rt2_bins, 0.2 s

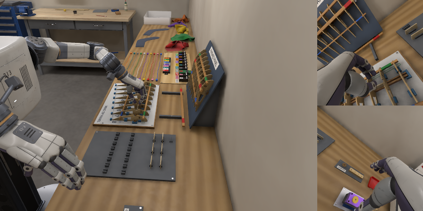R 450 -396 263, 0 -1 -100, 100 0 0, 96, tips 15 -12 123, 21 106 124, 4 106 125, -13 107 122, -28 104 102. L 527 213 78, 7 -3 -100, -100 -5 -6, 9, tips 15 -35 124, 24 -59 126, 6 -59 126, -10 -40 65, -22 -39 58. Base. Camera 691 -707 646, -6 84 -54, 100 7 1

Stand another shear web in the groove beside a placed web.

0 128 128 128 128 128 128 0 128 128 128 128 128 128 128 128 128 128 128 128 128 128 128 138 103 132 129 129 126 230 128 128 128 128 128 128 128 128 128 128 128 129 129 128 129 128 128 128
